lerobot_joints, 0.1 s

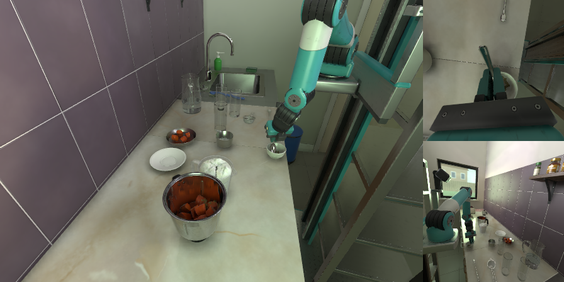R joints -65 59 126 20 17 132, 420 93 79, 14 -48 -86, -94 -34 4, 5. Torso joints 901. Camera 471 876 568, 23 -79 -57, -96 -27 -1
{"j1.pos": -64.7, "j2.pos": 59.1, "j3.pos": 126.2, "j4.pos": 20.3, "j5.pos": 17.4, "j6.pos": 131.9, "grip.pos": 6, "t1.pos": 900.6}

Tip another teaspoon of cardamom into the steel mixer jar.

{"j1.pos": -63.1, "j2.pos": 58.5, "j3.pos": 126.2, "j4.pos": 18.5, "j5.pos": 16.0, "j6.pos": 132.0, "grip.pos": 0, "t1.pos": 900.6}
